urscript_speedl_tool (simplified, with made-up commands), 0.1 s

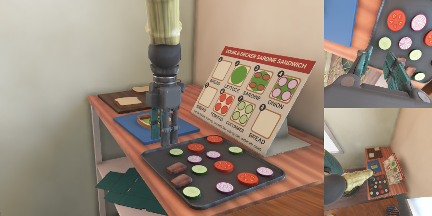R 6 326 742, -1 100 1, 55 1 -84, 40. Base. Camera 394, 0 32 95, 100 0 0

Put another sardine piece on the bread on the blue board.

speedl(in_tool([-0.049, 0.188, 0.045, 0.00, 0.00, 0.00]), a=5)
rq_move(165)
set_base([0.000, 0.000, 0.00])
